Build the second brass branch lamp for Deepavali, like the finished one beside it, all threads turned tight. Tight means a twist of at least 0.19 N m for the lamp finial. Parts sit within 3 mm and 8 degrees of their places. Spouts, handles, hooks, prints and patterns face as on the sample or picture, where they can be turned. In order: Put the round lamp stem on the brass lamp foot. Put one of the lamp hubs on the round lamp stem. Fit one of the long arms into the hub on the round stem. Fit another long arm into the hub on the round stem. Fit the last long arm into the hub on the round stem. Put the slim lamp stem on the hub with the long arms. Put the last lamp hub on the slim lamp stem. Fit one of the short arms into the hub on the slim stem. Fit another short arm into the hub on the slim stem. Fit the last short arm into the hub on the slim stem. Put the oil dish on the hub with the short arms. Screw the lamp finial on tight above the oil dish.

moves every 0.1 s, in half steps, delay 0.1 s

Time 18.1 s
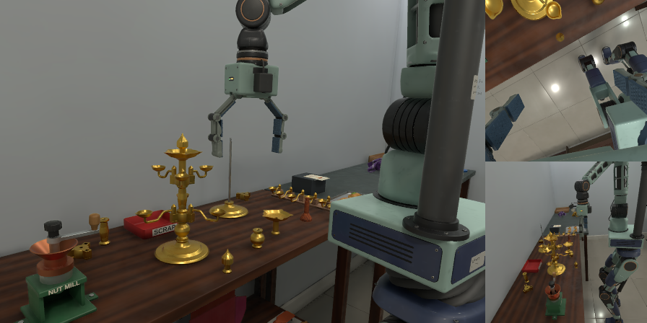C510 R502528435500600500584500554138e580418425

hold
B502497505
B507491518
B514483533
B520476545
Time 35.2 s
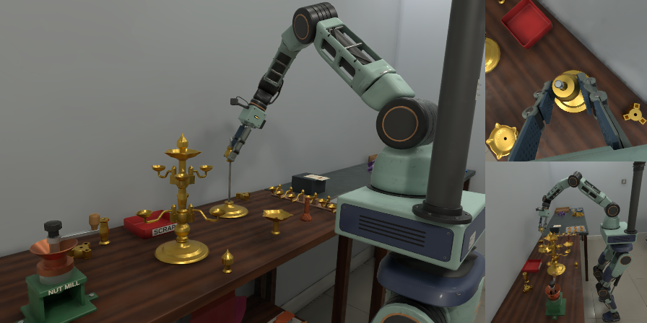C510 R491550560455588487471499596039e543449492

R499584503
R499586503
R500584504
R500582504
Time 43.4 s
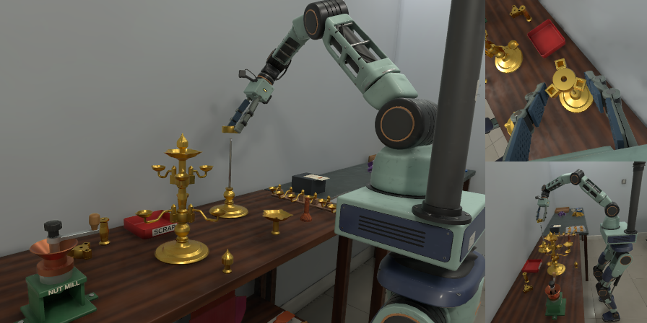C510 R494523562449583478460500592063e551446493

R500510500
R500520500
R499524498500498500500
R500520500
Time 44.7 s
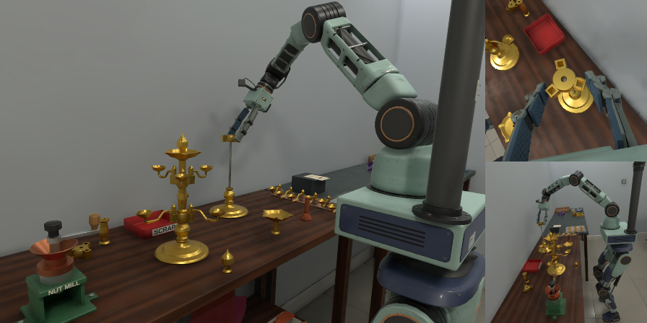C510 R494532561450584478459500591063e550448495

R499564503
R499576503
R501576502e485526515
R501576502
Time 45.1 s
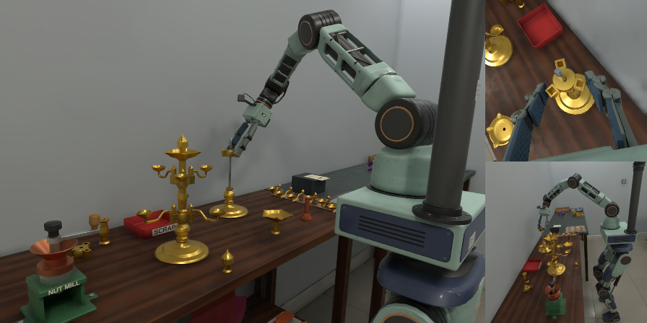C510 R493546561450583477459500591063e548452498

R499580503502502499500
R499580503
R499578503
R500568504
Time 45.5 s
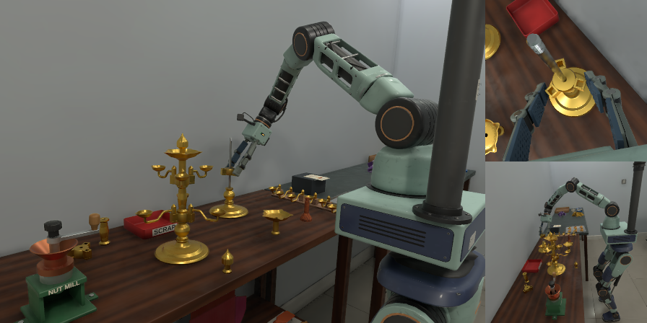C510 R494563561450584478460500591063e545458502

R500554504
R500536504
R500520504
hold
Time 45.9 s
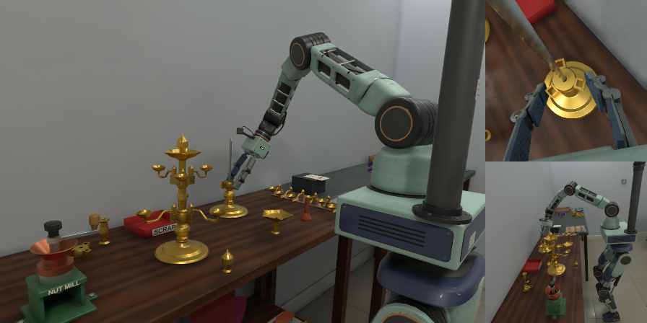C510 R494574561450584478459500591063e545465506

hold
R500508504502500499514
Re493504499
hold
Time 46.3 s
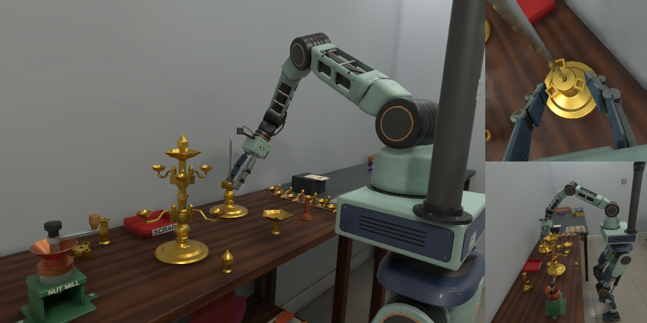C510 R494574561450583478459500591063e545465507

R497500499
hold
hold
R503494501
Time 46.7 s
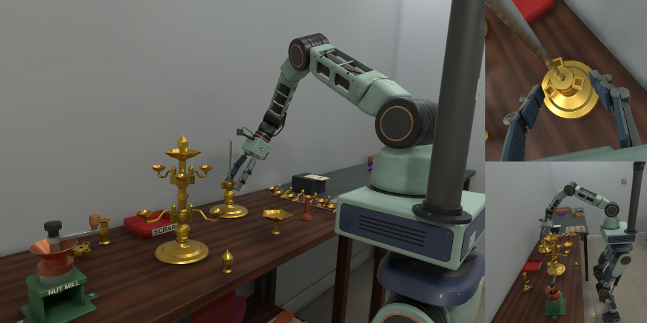C510 R494575562450584478459499591077e544465506

R511482504
R526474511
R545470518502498495500
R564476523506494489460
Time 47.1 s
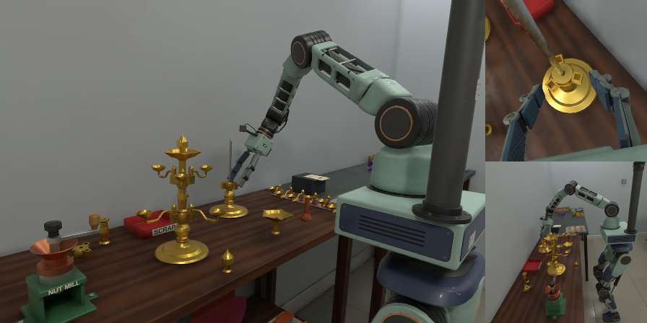C510 R496571563450584478459499591077e545463506

R585482525508490483460
R601490522509488481460e510490498
R607498515508486479464
R608506504510486478500
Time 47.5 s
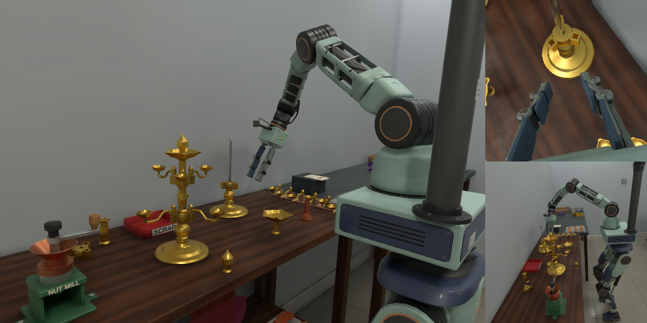C510 R517567568463591481452499588043e549460506

R607512500511488480500
R608514497512488482500
R607514500512488482500
R610512503513488479500e505484491
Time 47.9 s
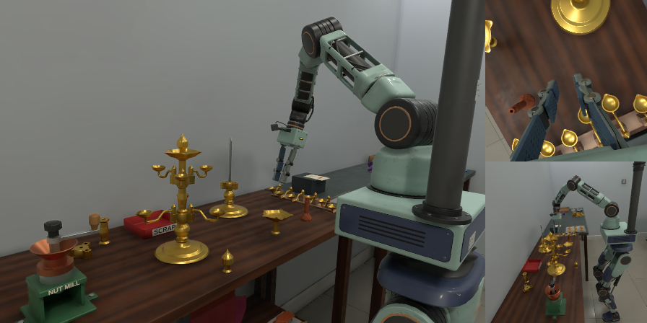C510 R540570569477596486444499583028e552456504

R605510505513488479500e503488492
R606510505514488481500e508488494
R607512502514488481500
R607512500514488481500
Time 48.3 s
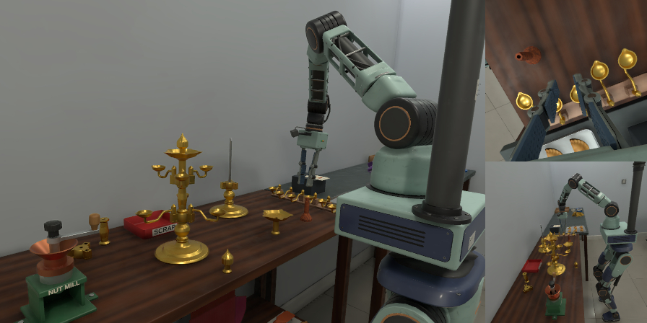C510 R564572569492599494437499578028e554452502

R604516499514488483500
R601522496514490483500
R596528491514490483500e536486502
R577526493512490486500e547484504
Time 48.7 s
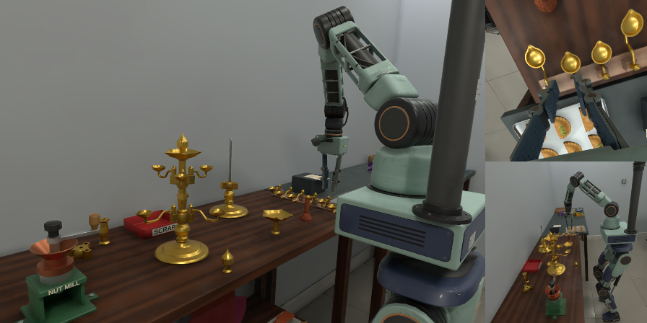C510 R586576569504600505430500572028e559449502

R550520496508494492500e541488504
R525512498505498496500e525494502
hold
R502500499
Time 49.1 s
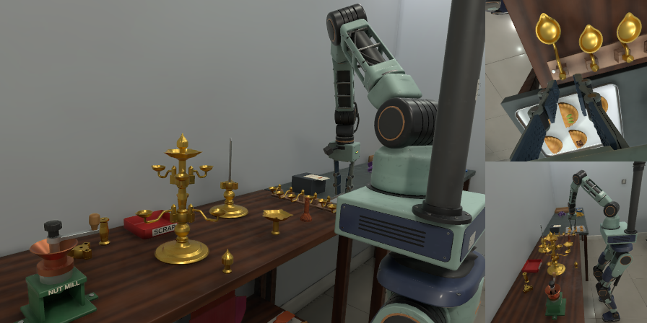C510 R596580568509599510427499569028e567447503

hold
hold
R498508496
R499518492e507502506
R499532492e516508513
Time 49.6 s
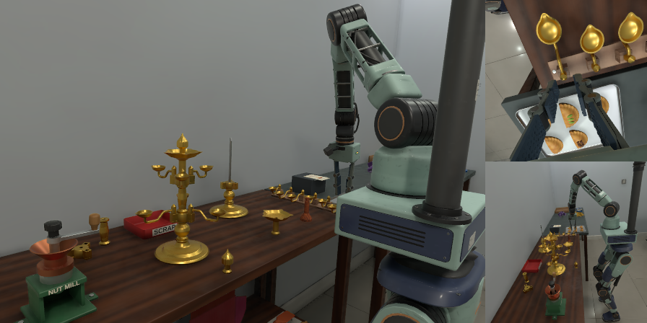C510 R596581567509599510427500569028e567447503

R501538497e519514518
R502532499e515514515
R500522500e513508510
Re509504505
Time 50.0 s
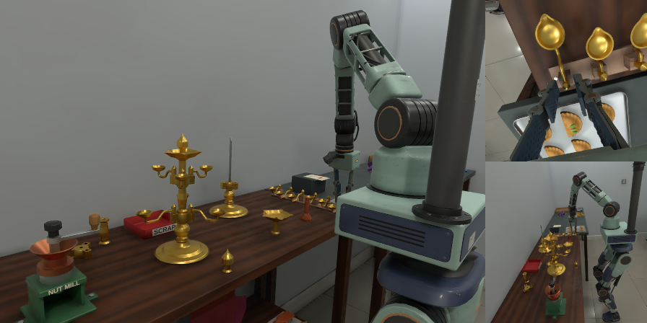C510 R596588566509599510427500569028e571450506

hold
R500500500
R500500500499498498472
hold
R498500501500500500500
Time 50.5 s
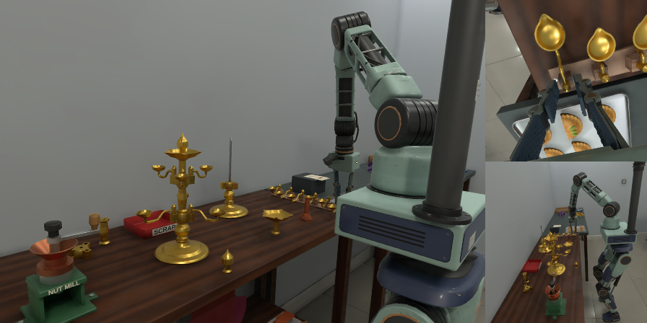C510 R596589566510599510427500568028e571450507

hold
hold
hold
hold
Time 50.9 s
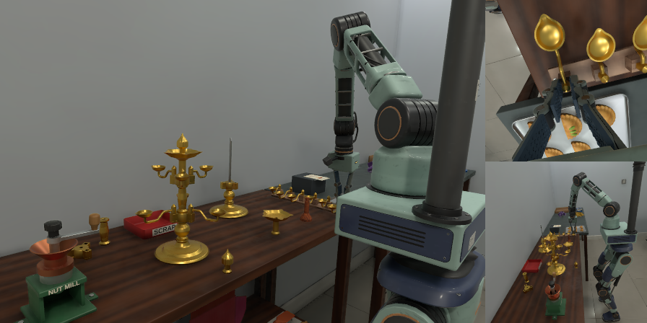C510 R596589566510599510427500568012e571450507

hold
hold
hold
R500486500
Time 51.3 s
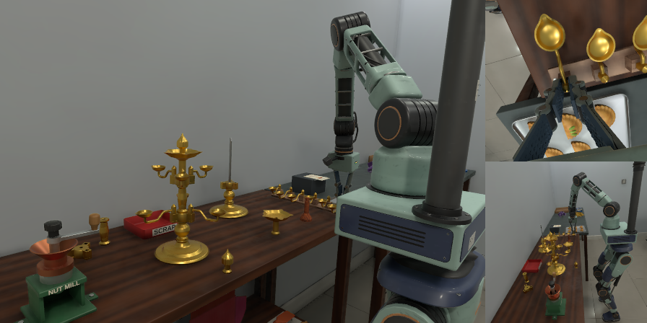C510 R596589566510599510427500568011e571450507

R500472500
R499454498500504500500
R496446500500512500500
R480448500500522500500
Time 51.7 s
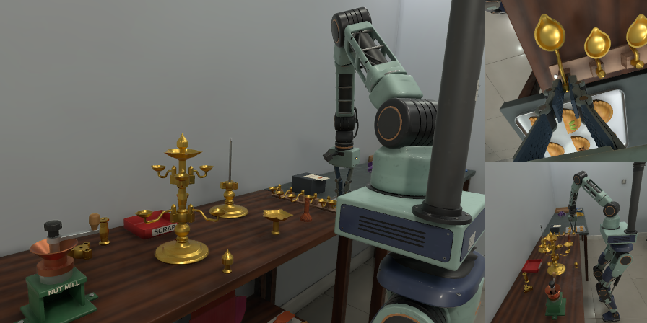C510 R596583566510599510428500569011e571447504

R464456502500532500500
R453466503498536501500
R449472502498538501500
R449476502500538500500
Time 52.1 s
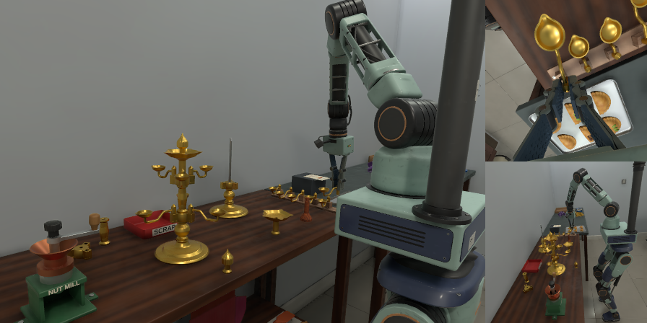C510 R589573567511599508445500583011e564444498

R448478500500538500500
R444478502501538502500
R444480502499538503500e458510488
R444480502498538501500
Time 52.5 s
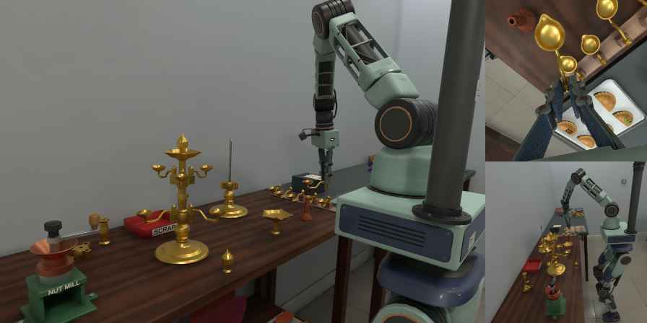C510 R577568567513599505470499595011e555445495

R444482500498538501500
R444484502500536500500
R444484502501536502500
R444484502501538502500
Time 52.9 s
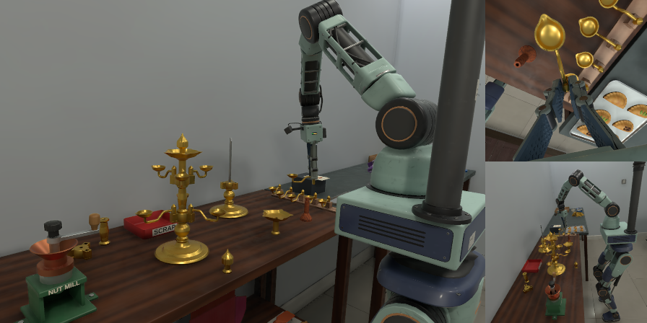C510 R565564567513599501498499600011e546448493

R444484502501538502500
R444484502500538500500
R442484503500538500500
R444486502501538502500
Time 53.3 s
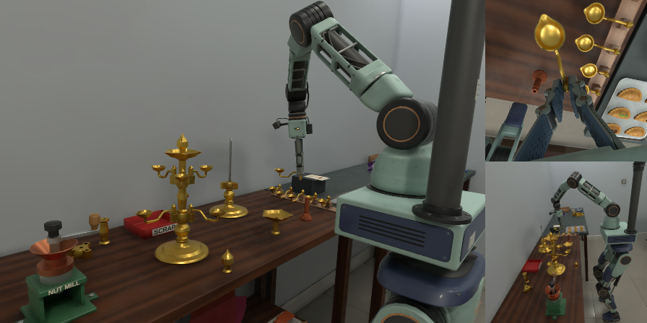C510 R553560568512599498527499596011e540450491

R444486502501536502500e474520496
R444488502501536502500e473524498
R441490504500538500500
R442490503500538500500
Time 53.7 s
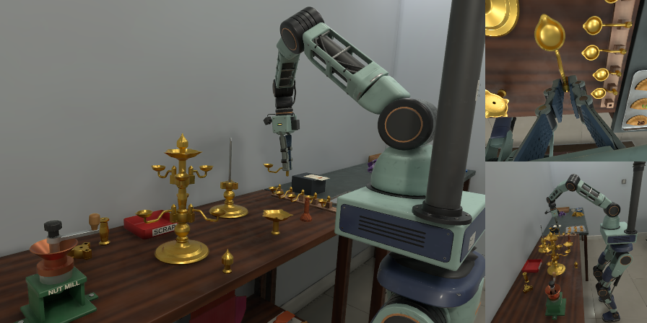C510 R541558568511599495552498585011e535455490

R442490503501538502500
R442492501501538502500
R440494502501538502500
R442496503501538502500
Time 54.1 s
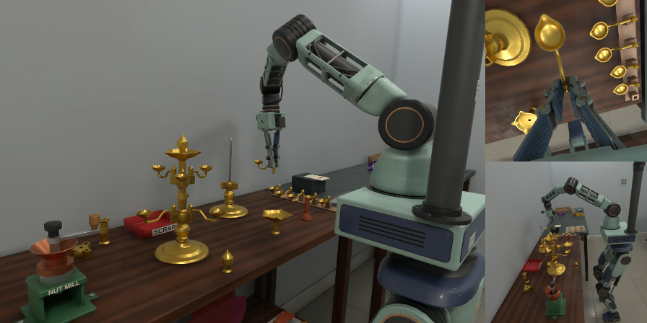C510 R528556569509599493575498567011e530460490

R442494503501538502500
R444496502500536500500
R441498504500538500500
R441500504501538502500
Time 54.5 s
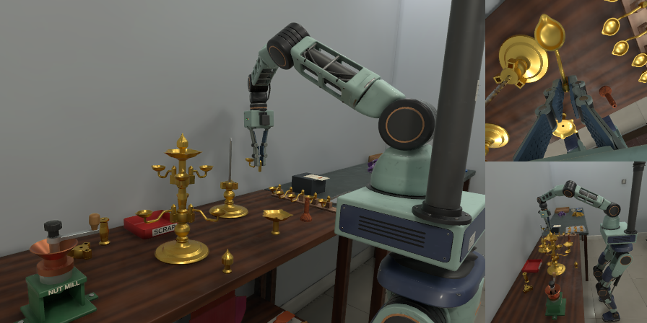C510 R517555569507599491589498546011e527465491

R441500504501538502500
R442500501501538502500
R442502503500538500500
R442500503500536500500
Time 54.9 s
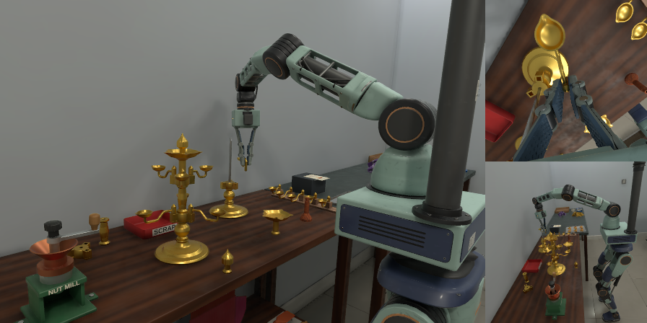C510 R504555570504599490598498520011e525471493

R449502502501532502500
R461502501501526502500
R477500501501516502500
R490500502
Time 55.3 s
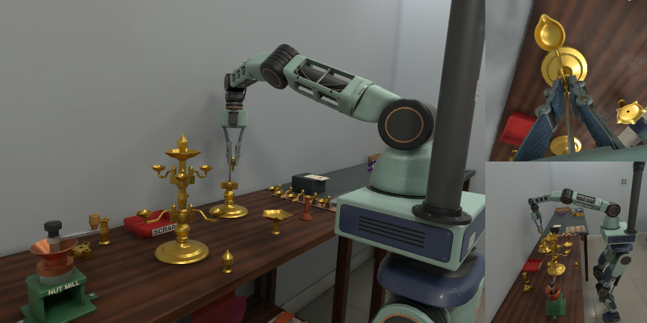C510 R491555570502599490600498492011e524477496

R496498502500502500500
R500498500
hold
hold
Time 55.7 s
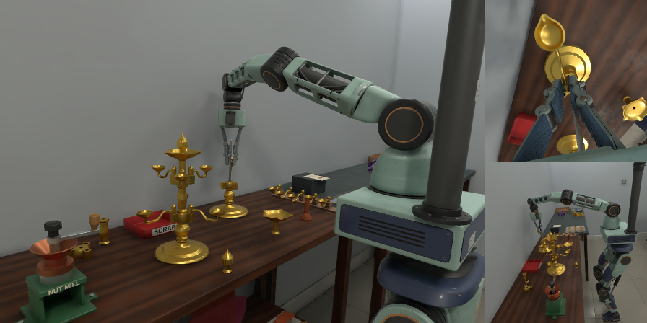C510 R490555570501599490599498489011e524478497

hold
R500510489503496501500e483494481
R500520480503494501500
R499528483502494499500
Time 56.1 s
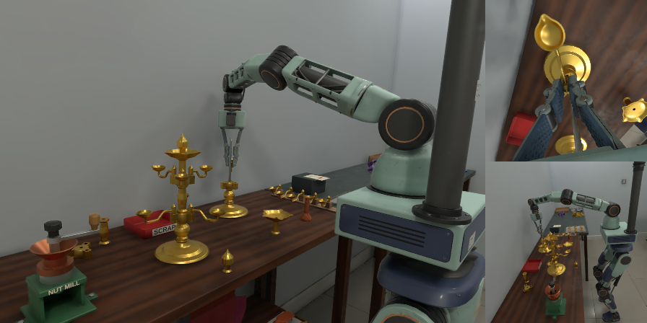C510 R490556570501599490600498490011e523478495

R499534492
R501532497
R499524498
R499518498
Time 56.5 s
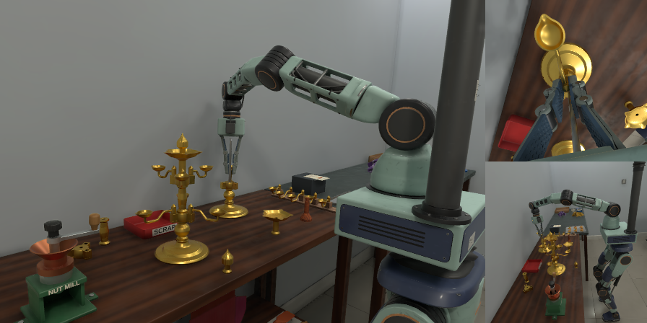C510 R490563567502600491600498493011e520478492

R500518500
R502520499500504500500
R503520501500508500500
R503514501
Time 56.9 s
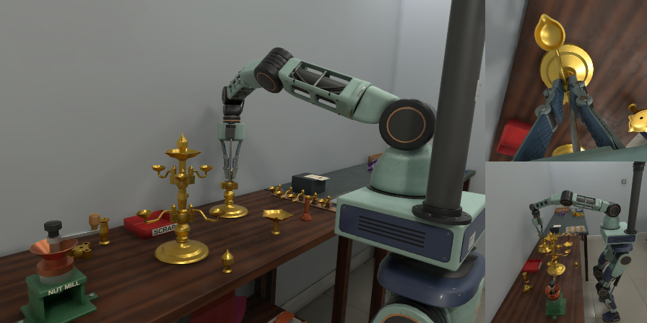C510 R490567567501600491600498491011e520479492

hold
hold
R502506499500500500513
hold
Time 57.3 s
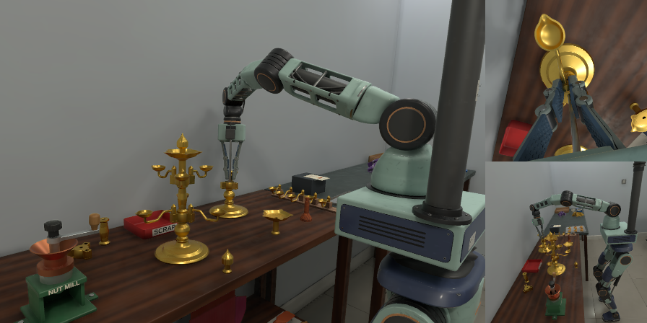C510 R490568567501600491599498489011e520480493

R500504500
hold
R500492500
R500480500
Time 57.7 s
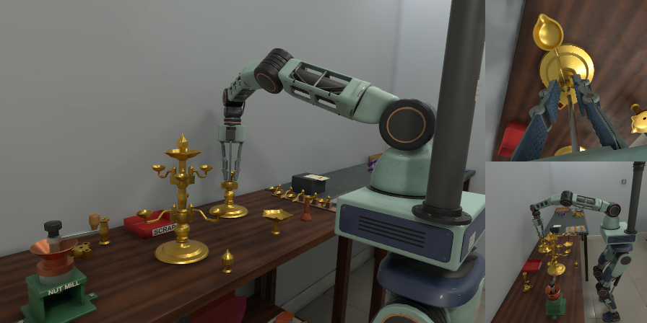C510 R491568567501600491599498489024e520480493

R503462503502502499500
R509448505504506500500
R530450513508512499503
R557472528512518497500e501472482
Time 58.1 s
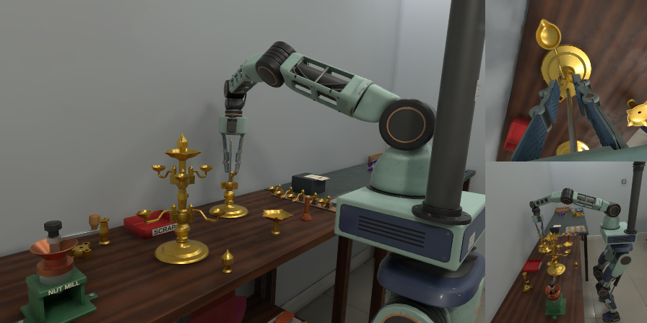C510 R492560568500600493599499486024e521476491

R578496540516522497500
R590512547518524497500
R591520546517524495500
R590526547517524493500
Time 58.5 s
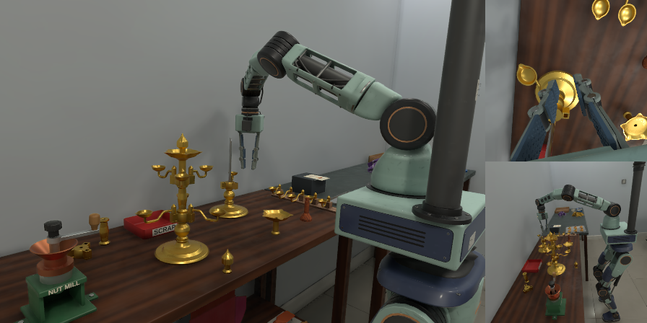C510 R509559576502600505595499470027e521470488

R588528547517524493500e499512509
R591530546517522493500e498518512
R592530543517522493500e499520513
R591530539514522492500
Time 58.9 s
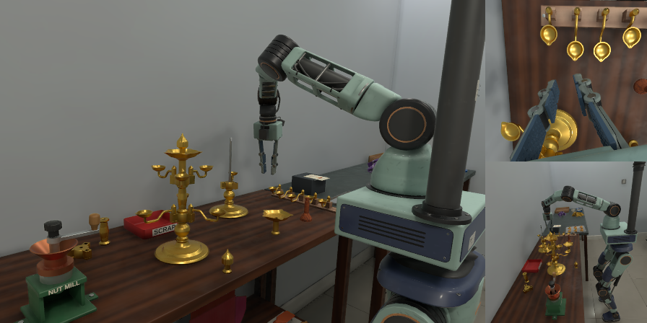C510 R529565586509598516589499454027e522472490

R595532538514522492500
R593534534516522491500
R591536531515522489500
R585538527511520491500
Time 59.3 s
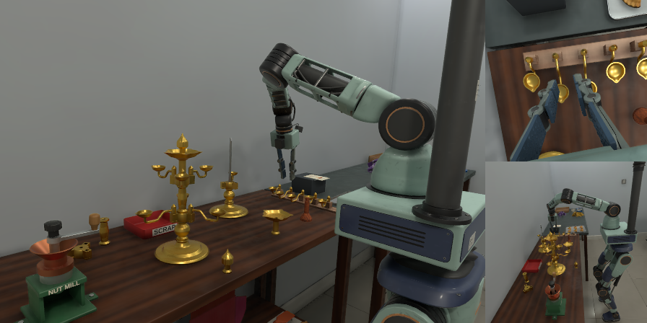C510 R549572594518595524580500440027e523476495

R570534520509516492500
R549524512507510495500e498526510
R526512504505506496500e495518504
hold
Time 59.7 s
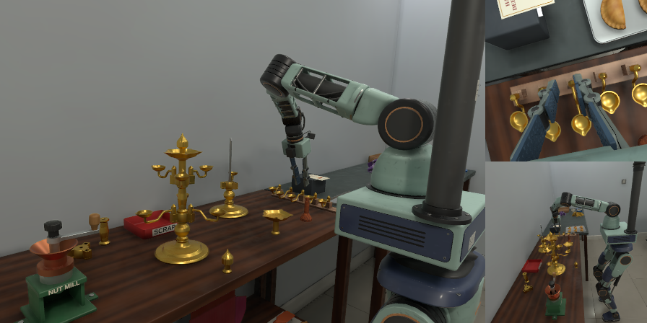C510 R563579598525593527573500432027e524482499

R500502500
hold
hold
R501508497
R502518495
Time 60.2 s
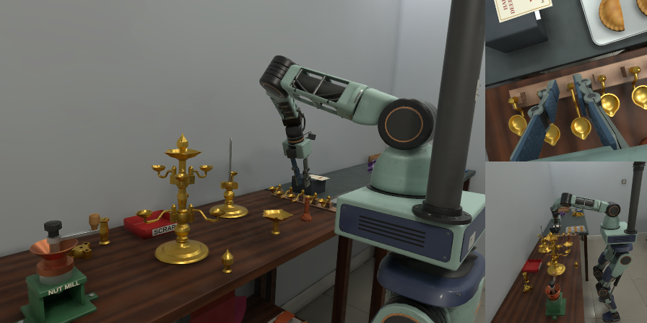C510 R563579598526593528573500431027e524483499

R502532495
R501538497
R500532500
R498522501
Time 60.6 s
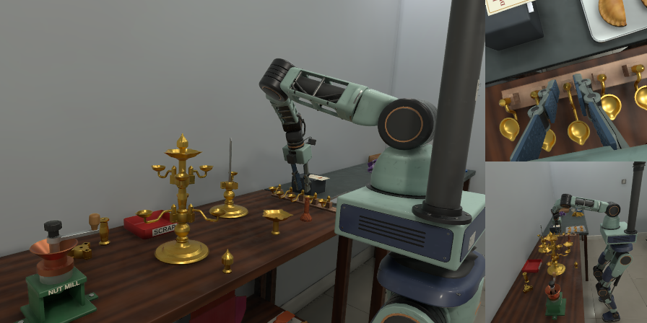C510 R564585597526593528573500431027e524486500

hold
hold
hold
R500500500500498500473
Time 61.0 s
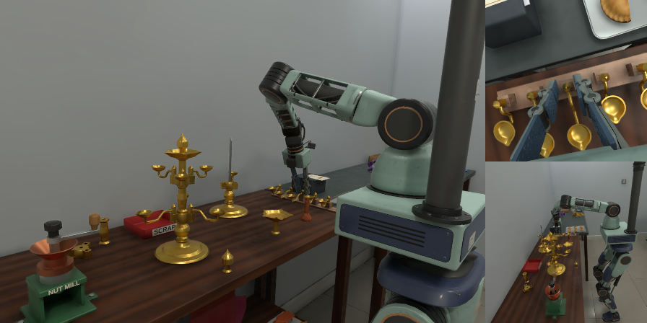C510 R563588597526593528573500431027e524487501

hold
hold
hold
hold
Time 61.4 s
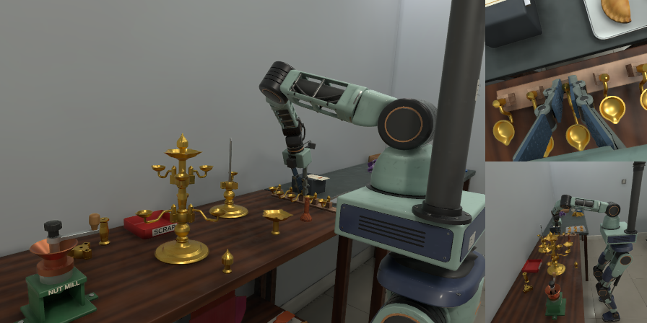C510 R564588597526593528573500432012e524487501

hold
hold
hold
R501486502
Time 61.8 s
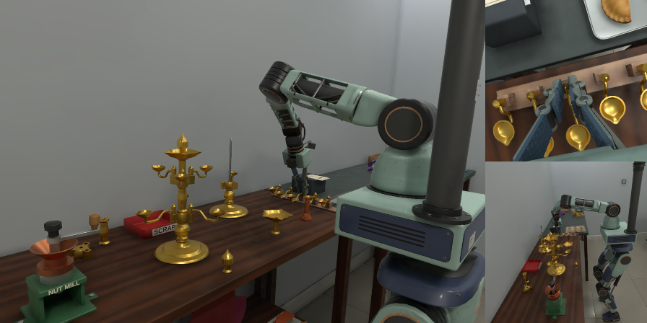C510 R564588597526593528573500432011e524487501

R500472500
R497460497500502500500
R492456491
R473462468498504501500e478476464
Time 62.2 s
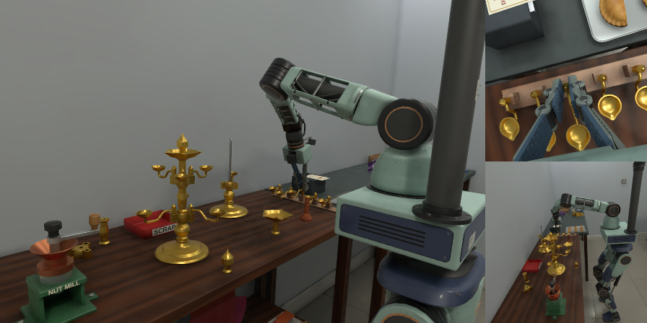C510 R563584597526593528573500432011e524484499

R455470445498508501500e462484447
R438474431498510501500
R435474424498510501500
R433476420497512503500
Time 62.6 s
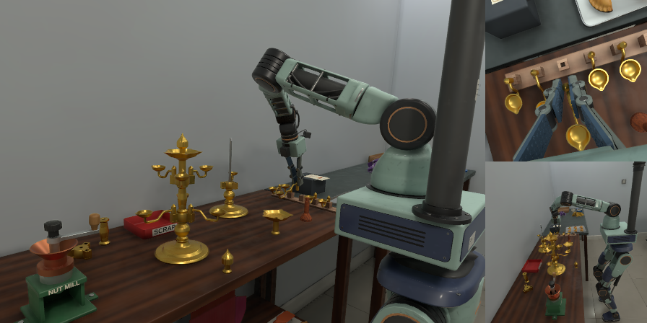C510 R554576587526593526570501428011e517479489

R434480422497512503500e467486427
R428482424496512502500e469494426
R425482426496512502500e472496429
R422482429496512502500e477498431
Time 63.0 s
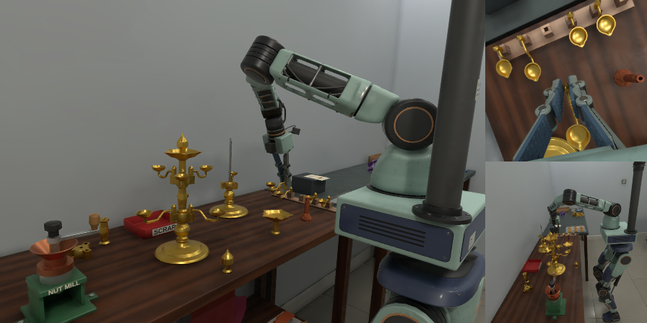C510 R540571570526594523563502423011e510475472

R420484434499512503500e479504435
R415484443498512501500
R409482445498510501500
R409480450500512500500
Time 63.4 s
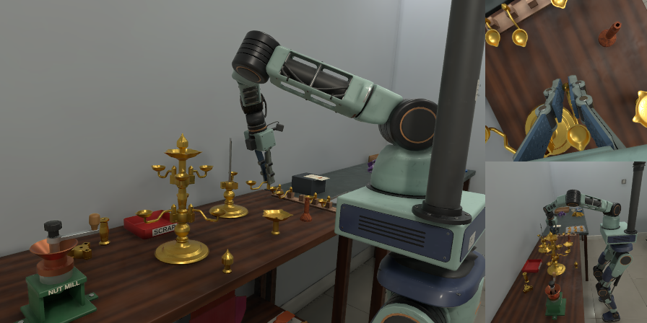C510 R522567556527594520556502417011e505476457

R409476456500512500500
R407474466500512500500e490520482
R406472479500512500500e491524499
R413474505501510502500e496524530
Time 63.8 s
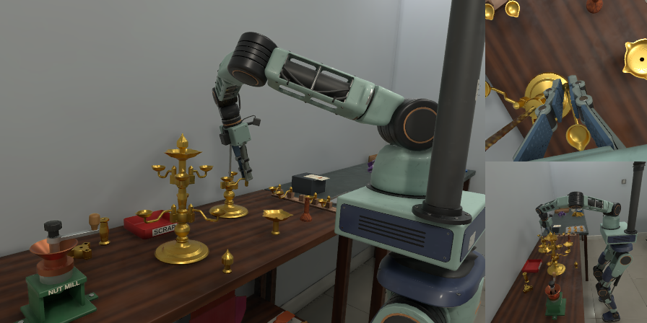C510 R502562546529594518549502413011e503479450

R424482526499510503500
R449494533499508503500
R473500529
R488500518
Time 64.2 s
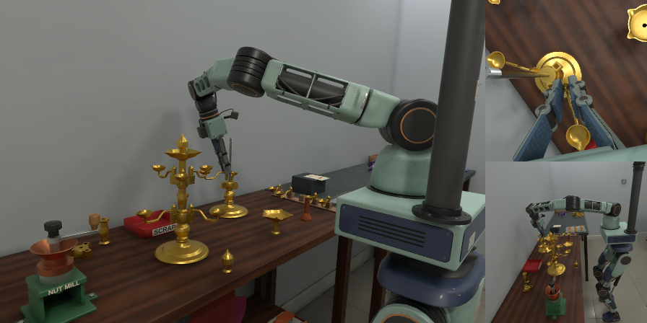C510 R486558548530594516542502409011e502484459

R496500506501500502500
hold
R500500500
R500500504
